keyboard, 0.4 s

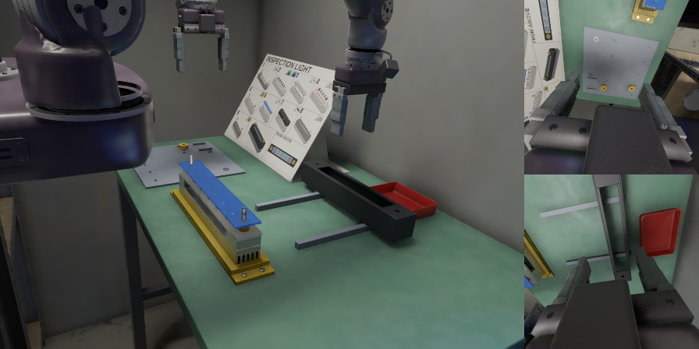R 197 221 791, 0 100 1, 88 0 48, 72. L -134 138 964, 0 100 0, -89 0 -46, 94. Base. Camera 405, 2 39 92, 100 -5 0

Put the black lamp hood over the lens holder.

R> d2 f1 w3 L> d2 f1 w3
